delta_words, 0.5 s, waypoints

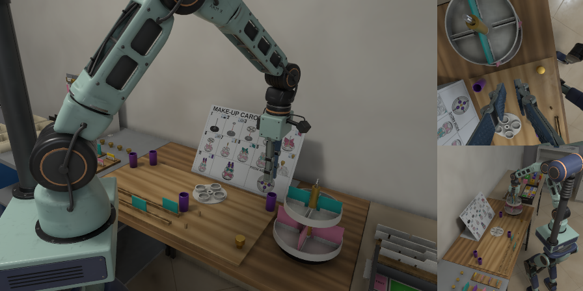R 169 421 771, 1 100 0, -51 1 -86, 20. Base. Camera 639, 2 40 91, 100 -5 0

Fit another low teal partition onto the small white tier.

R left 182 down 47 away 39 tipaway 0
